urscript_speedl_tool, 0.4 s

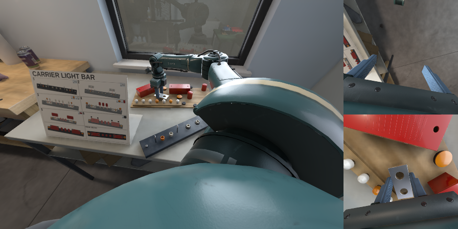R -77 437 605, 0 100 0, 42 0 91, 40. L -498 188 20, 0 100 0, -62 0 -78, 110. Base. Head -52 46. Camera 474, 0 72 70, 100 0 0

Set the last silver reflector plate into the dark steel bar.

speedl(in_tool([-0.034, -0.037, -0.193, -0.01, -0.01, -0.36]), a=5) # right
rq_move(174) # right
speedl(in_tool([0.000, 0.000, 0.000, 0.00, 0.00, 0.00]), a=5) # left
rq_move(0) # left
set_base([0.000, 0.000, 0.000])
set_head([0.00, 0.00])
